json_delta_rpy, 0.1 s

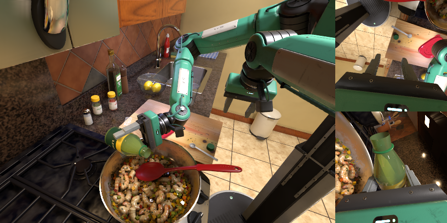R 650 -226 195, 97 22 -10, 14 -17 98, 60. L 313 -162 285, -23 -25 -94, 74 -67 0, 52. Camera 691 108 558, -38 -71 -59, -91 41 8

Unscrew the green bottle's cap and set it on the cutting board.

{"right": {"position": {"x": 0.3, "y": -0.5, "z": 1.2}, "rotation": {"roll": -1.1, "pitch": -0.6, "yaw": 0.0}, "grip": 0.46}}
